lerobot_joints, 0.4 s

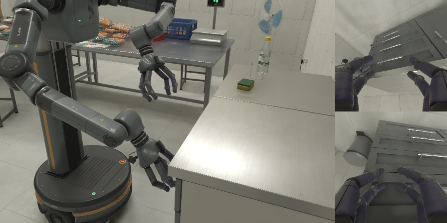R joints 21 49 -30 66 -114 36 75, 745 -430 11, 61 9 -79, -14 99 1, 30, tips 22 -24 176, 22 25 176, -22 24 176, -22 -26 176. L joints 80 24 -94 103 -129 66 151, 576 -126 201, 48 -23 -85, 44 90 0, 89, tips 22 54 176, 22 -55 176, -22 -55 176, -22 55 176. Torso joints 684. Camera 1003 -1184 670, -32 84 -44, 93 36 3
{"right_j1.pos": 20.8, "right_j2.pos": 49.5, "right_j3.pos": -30.2, "right_j4.pos": 66.1, "right_j5.pos": -114.3, "right_j6.pos": 35.8, "right_j7.pos": 75.3, "right_grip.pos": 20, "right_thumb_x.pos": 22.2, "right_thumb_y.pos": -24.5, "right_thumb_z.pos": 175.9, "right_index_x.pos": 22.1, "right_index_y.pos": 24.7, "right_index_z.pos": 176.2, "right_middle_x.pos": -22.1, "right_middle_y.pos": 24.2, "right_middle_z.pos": 175.7, "right_ring_x.pos": -22.1, "right_ring_y.pos": -26.0, "right_ring_z.pos": 176.3, "left_j1.pos": 80.3, "left_j2.pos": 24.4, "left_j3.pos": -94.4, "left_j4.pos": 102.9, "left_j5.pos": -128.6, "left_j6.pos": 66.1, "left_j7.pos": 150.8, "left_grip.pos": 59, "left_thumb_x.pos": 22.5, "left_thumb_y.pos": 54.0, "left_thumb_z.pos": 176.3, "left_index_x.pos": 22.1, "left_index_y.pos": -54.7, "left_index_z.pos": 175.9, "left_middle_x.pos": -22.1, "left_middle_y.pos": -54.5, "left_middle_z.pos": 176.1, "left_ring_x.pos": -22.1, "left_ring_y.pos": 54.7, "left_ring_z.pos": 176.0, "t1.pos": 684.5}

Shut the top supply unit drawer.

{"right_j1.pos": 22.2, "right_j2.pos": 48.3, "right_j3.pos": -30.5, "right_j4.pos": 64.1, "right_j5.pos": -114.5, "right_j6.pos": 35.9, "right_j7.pos": 74.3, "right_grip.pos": 20, "right_thumb_x.pos": 22.2, "right_thumb_y.pos": -24.5, "right_thumb_z.pos": 175.9, "right_index_x.pos": 22.1, "right_index_y.pos": 24.7, "right_index_z.pos": 176.2, "right_middle_x.pos": -22.1, "right_middle_y.pos": 24.1, "right_middle_z.pos": 176.3, "right_ring_x.pos": -22.1, "right_ring_y.pos": -24.8, "right_ring_z.pos": 176.2, "left_j1.pos": 80.3, "left_j2.pos": 24.5, "left_j3.pos": -94.4, "left_j4.pos": 102.8, "left_j5.pos": -128.6, "left_j6.pos": 66.0, "left_j7.pos": 150.7, "left_grip.pos": 59, "left_thumb_x.pos": 22.1, "left_thumb_y.pos": 54.0, "left_thumb_z.pos": 175.7, "left_index_x.pos": 22.1, "left_index_y.pos": -54.4, "left_index_z.pos": 175.5, "left_middle_x.pos": -22.1, "left_middle_y.pos": -54.1, "left_middle_z.pos": 175.8, "left_ring_x.pos": -22.1, "left_ring_y.pos": 54.1, "left_ring_z.pos": 176.2, "t1.pos": 684.4}
